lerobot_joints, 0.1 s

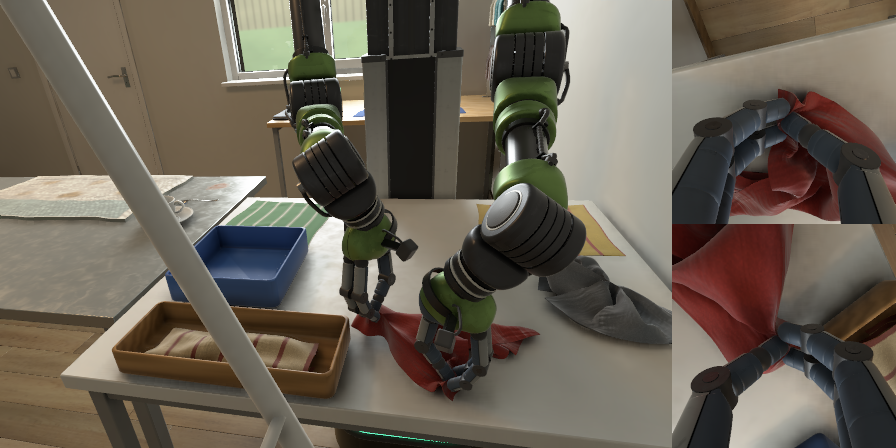R joints -16 20 73 29 -109 55, 549 -37 62, 15 0 -99, 81 -57 13, 0, tips 0 -5 145, 12 4 146, -12 5 146. L joints -7 36 39 39 -85 73, 633 80 27, 0 0 -100, -31 -95 0, 0, tips 0 6 144, 12 -4 146, -12 -4 146. Torso joints 691. Base. Camera 1071 42 451, -88 -21 -42, -19 98 -7
{"right_j1.pos": -16.4, "right_j2.pos": 20.2, "right_j3.pos": 72.5, "right_j4.pos": 29.1, "right_j5.pos": -108.9, "right_j6.pos": 54.7, "right_grip.pos": 0, "right_thumb_x.pos": 0.0, "right_thumb_y.pos": -5.2, "right_thumb_z.pos": 145.2, "right_index_x.pos": 11.5, "right_index_y.pos": 3.8, "right_index_z.pos": 146.4, "right_middle_x.pos": -11.5, "right_middle_y.pos": 5.0, "right_middle_z.pos": 145.8, "left_j1.pos": -7.4, "left_j2.pos": 36.5, "left_j3.pos": 39.1, "left_j4.pos": 39.3, "left_j5.pos": -85.3, "left_j6.pos": 72.6, "left_grip.pos": 0, "left_thumb_x.pos": 0.0, "left_thumb_y.pos": 6.3, "left_thumb_z.pos": 144.4, "left_index_x.pos": 11.5, "left_index_y.pos": -4.1, "left_index_z.pos": 146.0, "left_middle_x.pos": -11.5, "left_middle_y.pos": -4.0, "left_middle_z.pos": 145.7, "t1.pos": 691.3, "forward.pos": 0.0, "left.pos": 0.0, "turn_left.pos": 0.0}

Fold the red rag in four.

{"right_j1.pos": -16.3, "right_j2.pos": 18.0, "right_j3.pos": 77.2, "right_j4.pos": 28.7, "right_j5.pos": -109.4, "right_j6.pos": 54.8, "right_grip.pos": 0, "right_thumb_x.pos": 0.0, "right_thumb_y.pos": 20.1, "right_thumb_z.pos": 130.1, "right_index_x.pos": 11.5, "right_index_y.pos": -16.6, "right_index_z.pos": 136.0, "right_middle_x.pos": -11.5, "right_middle_y.pos": -13.0, "right_middle_z.pos": 136.5, "left_j1.pos": -7.3, "left_j2.pos": 31.8, "left_j3.pos": 50.4, "left_j4.pos": 39.2, "left_j5.pos": -90.0, "left_j6.pos": 77.5, "left_grip.pos": 0, "left_thumb_x.pos": 0.0, "left_thumb_y.pos": -16.8, "left_thumb_z.pos": 130.0, "left_index_x.pos": 11.5, "left_index_y.pos": 14.3, "left_index_z.pos": 136.0, "left_middle_x.pos": -11.5, "left_middle_y.pos": 13.9, "left_middle_z.pos": 135.9, "t1.pos": 691.4, "forward.pos": 0.0, "left.pos": -0.1, "turn_left.pos": 0.0}
